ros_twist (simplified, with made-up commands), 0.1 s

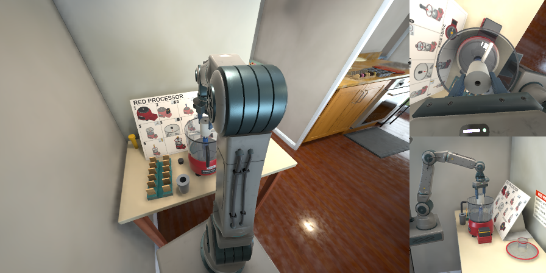R 465 -148 298, 1 0 -100, -95 -33 -1, 54. Base. Camera -2 110 684, 66 -36 -66, -48 -88 0

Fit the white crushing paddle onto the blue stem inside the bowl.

twist: {linear: {x: 0.008, y: -0.004, z: -0.125}, angular: {x: 0.00, y: 0.00, z: 0.00}}
gripper: {position: 0.046}
cmd_vel: {linear: {x: 0.000, y: 0.000}, angular: {z: 0.00}}
